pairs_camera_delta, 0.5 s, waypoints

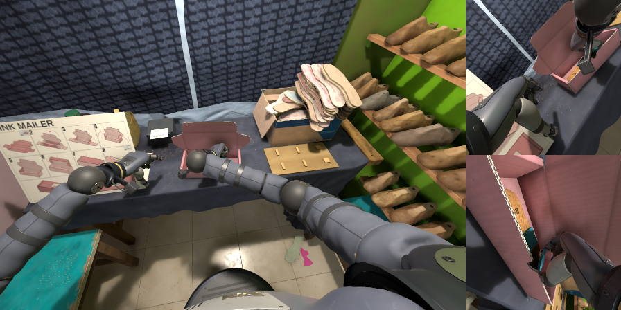R -29 32 750, 58 42 69, -21 -75 63, 26, tips 15 18 124, 15 75 125, 6 45 63, -10 42 56, -22 42 51. L -294 59 642, 9 42 90, -31 87 -38, 61, tips 15 5 124, 15 -99 126, 6 -44 75, -10 -40 66, -21 -39 59. Base. Head -10 50. Camera 1377, 0 -64 -77

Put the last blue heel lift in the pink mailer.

R: position x=+0 y=+0 z=+0 grip=+5 thumb thumb_x=+0 thumb_y=-4 thumb_z=+0 index index_x=+0 index_y=+3 index_z=+0 middle middle_x=+0 middle_y=+0 middle_z=+0 ring ring_x=-1 ring_y=+0 ring_z=+1 little little_x=+1 little_y=+0 little_z=+0 | L: position x=+0 y=+0 z=+0 grip=-1 thumb thumb_x=+0 thumb_y=+0 thumb_z=+0 index index_x=+0 index_y=+0 index_z=+0 middle middle_x=+0 middle_y=+0 middle_z=+0 ring ring_x=+0 ring_y=+0 ring_z=+0 little little_x=+0 little_y=+0 little_z=+1 | base forward=+0 left=+0 turn_left=+0.0
